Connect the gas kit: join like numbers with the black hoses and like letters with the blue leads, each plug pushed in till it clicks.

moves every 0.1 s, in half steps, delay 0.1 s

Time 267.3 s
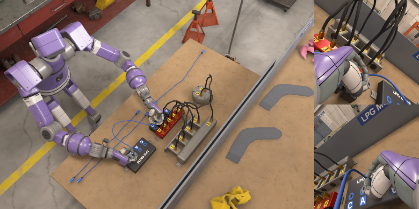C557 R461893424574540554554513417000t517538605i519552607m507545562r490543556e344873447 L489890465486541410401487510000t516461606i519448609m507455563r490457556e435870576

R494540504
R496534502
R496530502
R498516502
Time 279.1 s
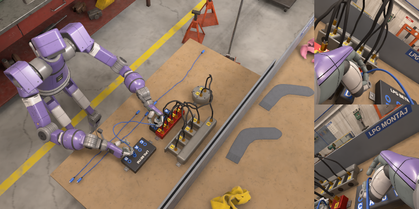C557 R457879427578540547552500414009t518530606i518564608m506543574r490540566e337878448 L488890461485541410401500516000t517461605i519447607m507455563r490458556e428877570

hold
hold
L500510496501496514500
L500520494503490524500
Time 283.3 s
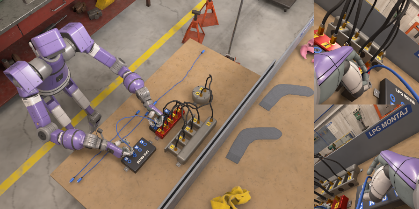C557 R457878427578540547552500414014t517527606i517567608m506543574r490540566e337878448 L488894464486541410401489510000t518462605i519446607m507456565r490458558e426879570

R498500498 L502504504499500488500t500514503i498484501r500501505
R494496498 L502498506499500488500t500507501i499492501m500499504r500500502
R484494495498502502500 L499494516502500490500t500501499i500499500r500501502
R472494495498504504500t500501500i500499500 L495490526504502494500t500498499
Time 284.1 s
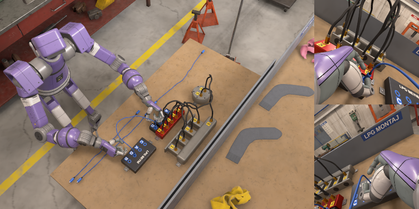C557 R447877427579546541546500411014t517526606i517568608m506543574r490540566e330881449 L486892472489548413401500512013t518472606i517433607m507456574r490460566e425880579

R423490513489514530500 L458494536530512495500t500504502i500498502m500500501r500500501
R420484503487510533500 L458494536532512495500m500500501
R418482488487502533500 L462494534532514493500i499496502
R417484478487494533500e454458446 L465492532530516491500t500502500r500500501
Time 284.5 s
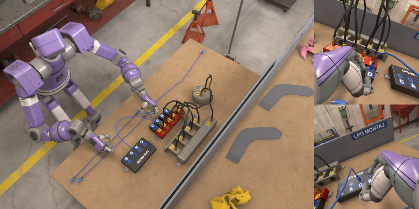C557 R431875429571565527535500406014t517527606i517568608m506543574r490540566e322882449 L477892481485566426402500520011t518471606i518435607m506456573r490460565e427876587

R417488468487486533500 L471494531530516491500
R418492458487482533500 L475494527530516491500e525464517
R420498450487480531500 L477494525530516491500
R424506447487478527500 L481496521528518491500
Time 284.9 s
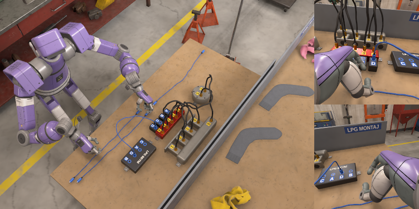C557 R412873422552582524543499410014t517527606i517568608m506543574r490540566e311873438 L470891488483582446405501531014t518473606i517433608m506456574r490460566e432869592

R426512443487476525500 L483496519528518489500
R431516441485476523500 L483494517528518489500
R433524439483476523500 L485496515527516487500
R437528439483476523500 L487496513527516487500
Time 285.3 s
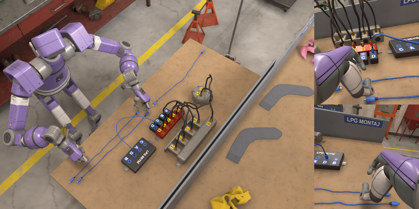C557 R395876410531593521558500418014t517527606i517568608m506543574r490540566e298862432 L466890493484593467410500543014t518473606i517433608m506456574r490460566e436864592

R441532439481476523500 L489496512527518485500
R445536440481478521500 L492496510525518485500
R452536444479480519500 L492496510523516485500
R458534448479482519500 L492498508521514487500
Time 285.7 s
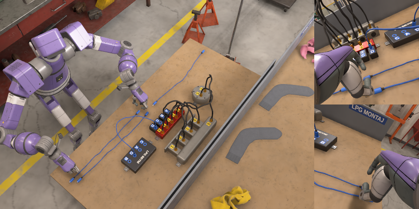C557 R381883396512599512571500430014t517527606i517568608m506543574r490540566e289855431 L464889497492599487416500554014t518473606i517433608m506456574r490460566e439861590

R472526463485488513500 L494498506516510491500
R483518477490492510500 L496498504510508492500
R491510488
hold
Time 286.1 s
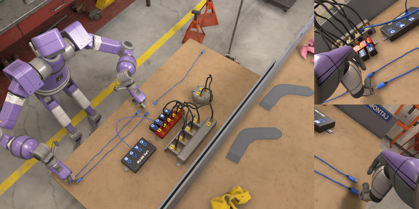C557 R374889388501600501578500438014t517527606i517568608m506543574r490540566e287853431 L463889499499600499421500561014t518473606i517433608m506456574r490460566e440859588

hold
hold
L500500500502500500500
hold
L500500500500500500500
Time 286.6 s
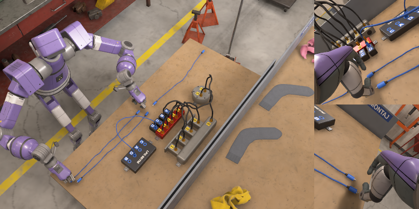C557 R374889387500600500578500438014t517527606i517568608m506543574r490540566e286853430 L463889499500600500421500562014t518473606i517433608m506456574r490460566e440859587

R502500500
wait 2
R498526506t500501500i500498500 L490526494t500499500i500502500
R496554510i500497499 L480554489t500497500i501503499
R495576512t501509497i502491496m500500498r500500498 L477576487t501490497i502510496m500500498r500500498
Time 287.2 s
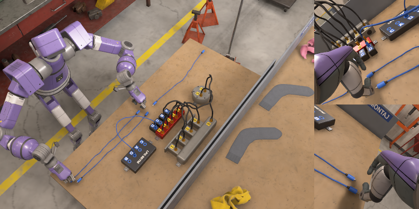C557 R374891387500600500578500438014t517527606i517567608m506543574r490540566e286853431 L462891498500600500421500561013t518473606i517433608m506456574r490460566e440860587

R496578510t500501500i500498499m500500501r500500499 L480576489t500498500i501503499m500500501r500500499
R498568506t501508497i501492497m500500499r500500498 L486554493t500492497i501508497m500500498r500500498
R498546502t500497501i499503502m500500502r500500501 L494522498t499504502i499496502m500500501r500500501
R500524500t500498501 L500510500e502496502
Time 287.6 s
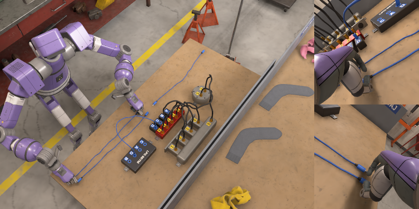C557 R373906389500600500578500438006t517531605i518562606m506543573r490540565e285859434 L458905496500600500421500562004t518467605i519440606m506457574r490460565e436867587

R498510502 L500508500
R492502506 L502508500m500500501
R485500511 L500508500
R481500513 L498508500
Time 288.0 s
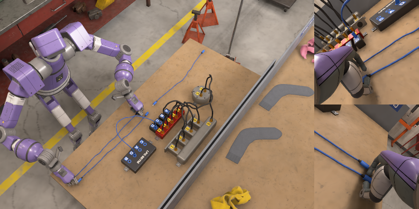C557 R372910390500600500578500438009t517530606i518564608m506543575r490540566e285860435 L458907496500600500421500561009t517471607i518436607m506457574r490460566e436866587

R485500515 L500508500
R503502520 L500508500
R519502523 L500508500
R517502515
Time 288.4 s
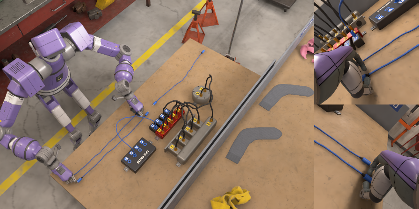C557 R370910393500600500578500438010t517529606i518564608m506543575r490540566e281859436 L458909496500600500421500562009t517471607i518436608m506457574r490460566e435867587

hold
L500500500
hold
hold
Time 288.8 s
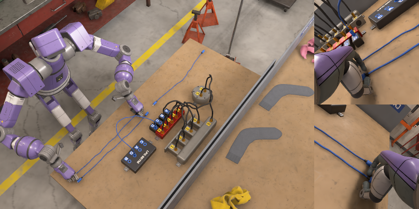C557 R372910395500600500578500438010t517529606i518564608m506543575r490540566e283860437 L458910496500600500421500562009t517471607i518436608m506457574r490460566e435867587

hold
hold
R502502496500510500500 L500504500
R506504492500518500500t500503500i500497500 L500508500t500497500i500502500
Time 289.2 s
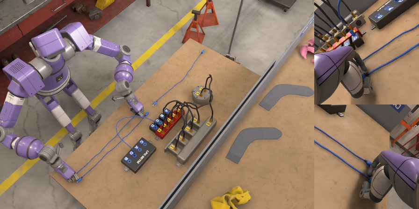C557 R372910395500600500578500438010t517529606i518564608m506543575r490540566e283860437 L458910496500600500421500562009t517471607i518436608m506457574r490460566e435867587

R506504494500514500500t500505500i500495500 L500508500t500495500i500505500
R502504498 L500504500
Ri501495500 Li500505501
Ri501495500 Lt500498500i500505501
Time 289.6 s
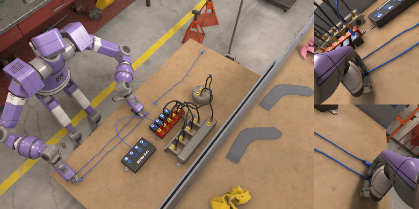C557 R373911394500600500572500431004t517533606i518561608m506543574r490540566e285863437 L458911496500600500421500561004t517467607i518439608m506457574r490460566e435868587

Rt500501500i501495500
Rt500502500i500495500 Lt501499498i501503498
Rt500503500i500495500 Lt502490493i502510493m500500497r500500498
Rt500501500i500498500 Lt503482489i504516488r500500497
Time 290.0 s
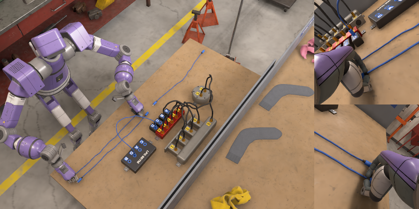C557 R373911394500600500572500431000t517535606i519555608m506543575r490540566e285863437 L458911496500600500421500561001t517466607i518443608m506457574r490460566e435868587

R500498500t501507496i502492495m500500498r500500499 L500496500t502486492i503512492m500500497
R500494500t502516490i503484489m500500497r500500497 L500492500t501490496i502510496m500500497r500500497
R500494500t503522485i504479484m500500497 L500492500t500493498i501507498m500500497r500500497
R500496500m500500497r500500497 Lt500493497i501508497m500500497
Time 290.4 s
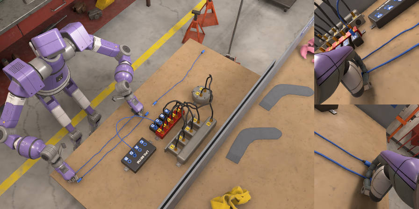C557 R373910394500600500572500431000t518537606i520553607m506543573r490540565e285862437 L458910496500600500421500562000t518462604i519446605m506457571r490460563e435868587

Rm500500497r500500497 Lt501491495i502510495m500500497r500500497
Ri504481486m500500497 Lt501490494i502511494m500500497
Rt503521487m500500497r500500497 Lt501489494i502512494m500500497r500499497
R500498500502502498500m500500497r500501497 L500498500498498502500t501488494m500500497
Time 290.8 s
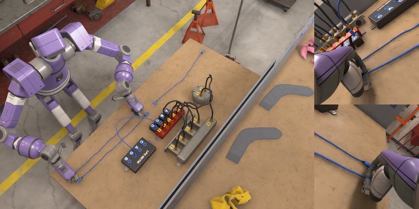C557 R373910394500600500572500431000t517538605i520552607m506543569r490540561e285862437 L458910496500600500421500562000t518462605i519446607m506456567r490460559e435867587

R500494500504504496500 L500494500494498504500i501512493r500499498
R500490502508506490500t504522486i505480485m500500497r500501497 L500490500488494507500t502487493i502513492m500499498r500499499
R500488502513506485500 L500488498483492511500t502486492r500499499
R502484502519510479500 L498484498477488515500i502514491r500499499
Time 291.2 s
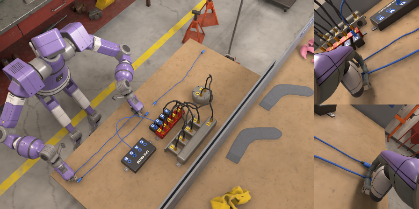C557 R373909395504600504571500429000t517538606i519552607m506543566r490541558e284862437 L458909496497600495420500560000t517462605i520447608m507456564r490458557e434867588

R502482502521512475500m500501498r500501499 L496482498473486519500t502485492m500499499r500499499
R504482504523512473500 L496482496471486519500i503515490
R504482506523512473500 L494482494469486519500t503485491
R506480508521512473500 L492480492469486517500t503484491
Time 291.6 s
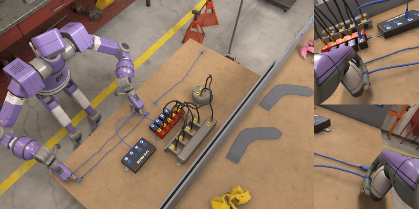C557 R375905396522596518565499424000t517538606i519552608m506544563r490542556e280862439 L457905494486596476414500552000t517462605i519447608m506455562r490457556e432868594

R508480510521512473500 L490480492469486517500i503516489
R515478515521512473500 L492480492469486517500t503483490
R525478519519512475500 L494482492469488515500i503517488e483506523
R541476526515510477500 L496482496471488513500
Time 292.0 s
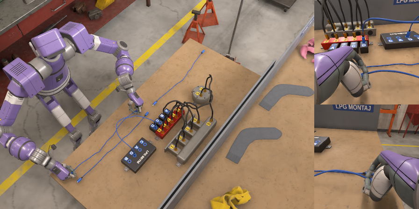C557 R377900399542586529557500418000t517538606i519552608m506544563r490543556e278864442 L455900492478586453410500543000t517461605i519447608m506455562r490457556e428870599

R557472531513508479500 L502484498474490511500t504482489i504518487
R572470537513506481500 L510486500476492509500
R582470540511506482500 L516486501478492509500
R590468544509506484500 L524482497480492509500t504481488i504519486
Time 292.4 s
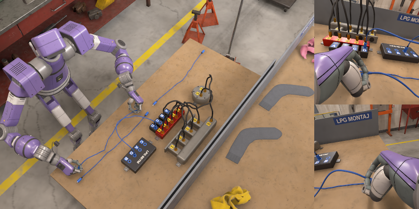C557 R389894405557574535552500415000t517538606i519552608m506544563r490543556e283870444 L455896490476573436407500536000t516461605i519447608m506455562r490457556e425871603

R592468546509506484500 L530480493480492507500
R592472548509508482500 L539480488482492505500t505480487
R592480550509508482500 L543484482484492505500i505520485
R590488550509508482500 L549486478484492503500t505479486
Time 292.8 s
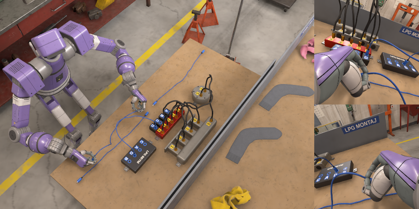C557 R410887415568564537548500412000t517538606i519552608m506544563r490543556e299879447 L461892489476561424405500530000t516461605i519448608m506455562r490457556e424872603

R592494554509508480500 L553488474486492503500i505520484
R588502554509506482500 L555492470488494503500
R588506554507506482500 L560496467490494502500
R590514554507506484500 L562498465492494502500
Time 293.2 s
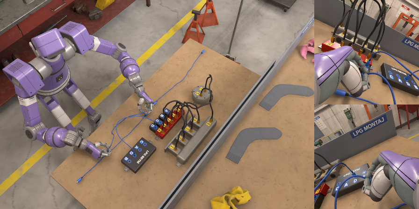C557 R430885427577552537543500410000t517538606i519552608m506544563r490543556e316888457 L473889483478552417403500525000t516461605i519448608m507455562r490457556e426873596

R592518552507506484500e570514547 L558500464494494502500
R594520548507506486500e563498523 L555504468494492502500e520492455
R596520542505506488500e564488507 L551506468494492502500e518492455
R597516530502506494500e574480507 L545506474494494500500e512494458
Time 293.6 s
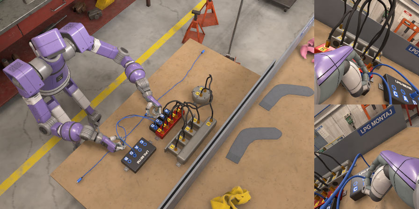C557 R450888438584540536539500408000t517538606i519552608m506544563r490543556e331890466 L486889475481547414402500521000t516461605i519448608m507455562r490457556e431872586

R599514520 L537508478494494500500
R590504510 L525504485494494502500
R578502501498502504500 L514504491496496502500
R556498494 L506502496496496500500
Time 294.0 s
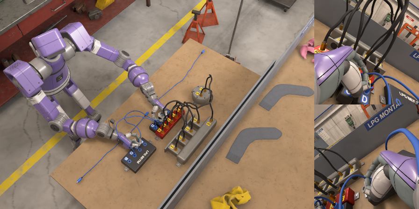C557 R471890443586538535537500407000t517538606i519552608m506544563r490543556e348885468 L494890470485542411401500517000t516461605i519448608m507455562r490457556e433871578

R534498491498502504500e534474493
R514498495e514484491 L500500500
R504498496500502502500e504494494
Re500500498
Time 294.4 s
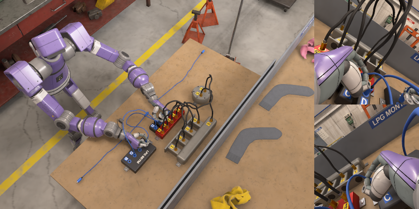C557 R480890443585540533537500407000t517538606i519552608m506544563r490543556e357879468 L495890470486541410401500515000t516461605i519448608m507455562r490457556e433872577

hold
hold
hold
hold
R498500498
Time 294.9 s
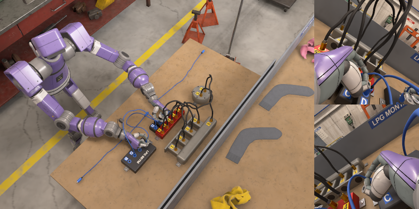C557 R480890442585541533536500407000t517538606i519552608m506544563r490543556e357879468 L495890470486541410401500515000t516461605i519448608m507455562r490457556e433872577

hold
hold
hold
R496502500514504507500
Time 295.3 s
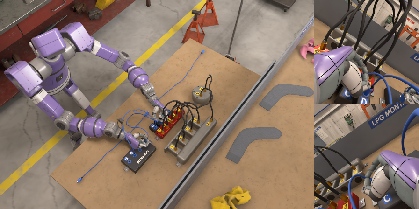C557 R479890442585541533536500407000t517538606i519552608m506544563r490543556e357879468 L495890470486541410401500515000t516461605i519448608m507455562r490457556e433872577

R492504500526508511500e500494492
R494506500520506507500e498494490
R498510498
R500510500
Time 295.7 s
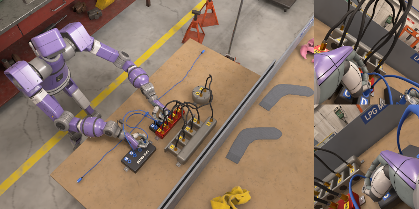C557 R478891442585540535532513406000t517538606i519552608m506544563r490543556e357878466 L495890470486541410401500515000t516461605i519448608m507455562r490457556e433872577

R500510500
R498508500
R498506500
R492502498
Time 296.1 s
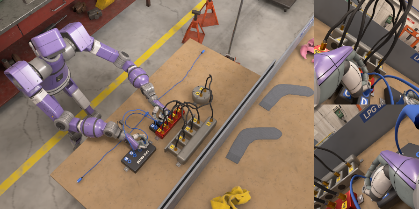C557 R478892442585540535532513406000t517538606i519552608m506544563r490543556e357878467 L495890470486541410401500515000t516461605i519448608m507455562r490457556e433872577

R486500493
R484502491
R486504493
R492508496
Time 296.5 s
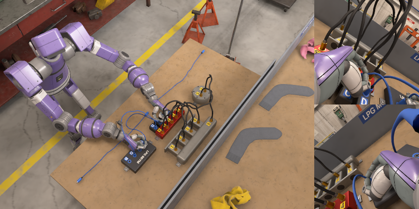C557 R476892441585540535532513406000t517538606i519553608m506544563r490543556e355879466 L495890470486541410401500515000t516461605i519448608m507455562r490457556e433872577

R498510498
hold
R498508498
hold
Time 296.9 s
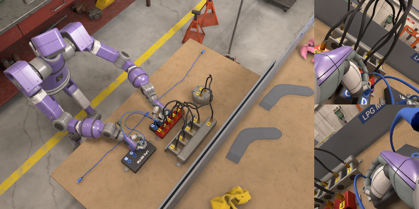C557 R476893441585540535532513406000t517538606i519553608m506544563r490543556e354880466 L495890470486541410401500515000t516461605i519448608m507455562r490457556e433872577

hold
hold
hold
R496518500
R494528500
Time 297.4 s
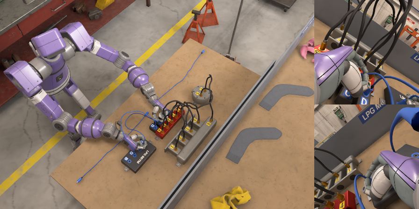C557 R476893441585540535532513406000t517538606i519553608m506544563r490543556e355880466 L495890470486541410401500515000t516461605i519448608m507455562r490457556e433872577

R492536500
R492542500
R494536502
R494532502
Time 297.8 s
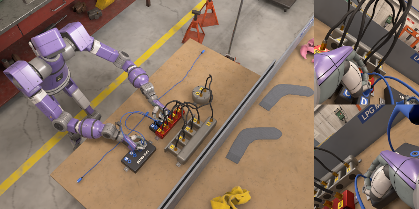C557 R475894441585539535533512406000t517538605i519552608m506544563r490543556e354880467 L495890470486541410401500515000t516461605i519448608m507455562r490457556e433872577

R496518500
R498506498
R500502498
hold
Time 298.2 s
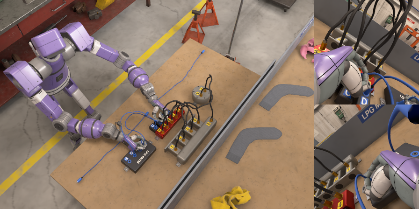C557 R475894441585540535532513406000t517538605i519552608m506544563r490543556e354880466 L495890470486541410401500515000t516461605i519448608m507455562r490457556e433872577

R498502498
hold
Rt504521486m500501500r500501500
R498502498498500500500t503514491i503487489m500500502r500500502 L500500500500500502500
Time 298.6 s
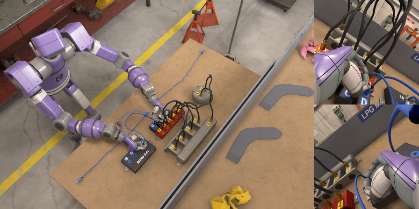C557 R475894441585540535532513406000t517538606i519552608m506544563r490543556e354880466 L495890470486541410401500515000t516461605i519448608m507455562r490457556e433872577

R498500498496500500500t501501499i500503497m500499507r500498506
R498500498492502498500t500489501i498514500m500499506r500498507 L500500500498498504500
R498500500488502495500t501487502i498516500m500500508 L498502500496498504500
R498498500488500495500t500485502i498514501r500499505 L498502500496498506500
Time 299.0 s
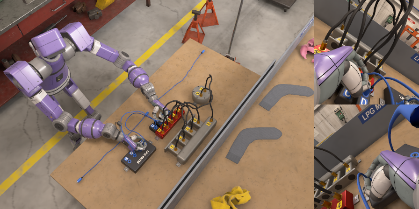C557 R475894440585541533532510406000t517537605i519557607m506543568r490541561e354881467 L495890470486540409401499515000t516461605i519448608m507455562r490457556e433872577

R494494500488498495500t500493500i499505500m500500505e490506494 L498502500496498508500
R482492497490498498500t500499499m500500502 L498500500496496508500
R470490495494496498500t500503499i500497500 L498500500494496510500
R464488500498488498500t500506498i501495498m500500499r500500499 L498500500493496512500
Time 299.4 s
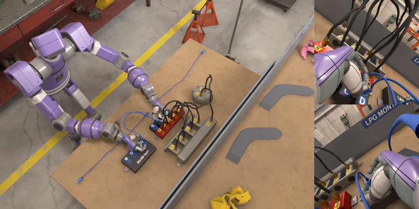C557 R473893440586541530532501405018t517524606i517569608m506544574r490540566e351882467 L495890470486536408401494513000t516461605i519448608m507455562r490457556e432874577

R462490506500482500500t500502500i500498500m499500500r500500501 L498502502493496514500
R470496509500482500500t500506499i501494498m500500499r500500499 L498502500494496510500
R480500507500486500500t500499501i500501501m500500501r500500501 L498500500496496508500
R490500504502490500500 L498502500498498504500
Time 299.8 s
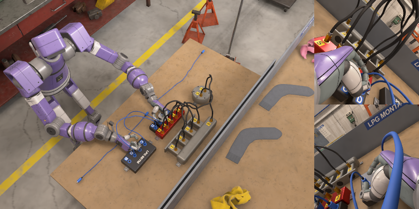C557 R466891441583541538542500409011t517528606i518565607m506544574r490540566e343883459 L494890470486530406401486511000t516461605i519448608m507455562r490457556e430875577

L500500500
R500500500
Rt500499500
hold
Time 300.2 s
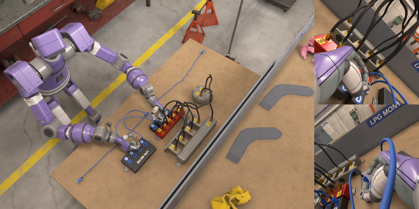C557 R464891442581541542546501411013t517527606i518566607m506544574r490540566e341882456 L494890470486529405402485510000t516461605i519448608m507455562r490457556e430875576

hold
hold
hold
L504504502501496512500
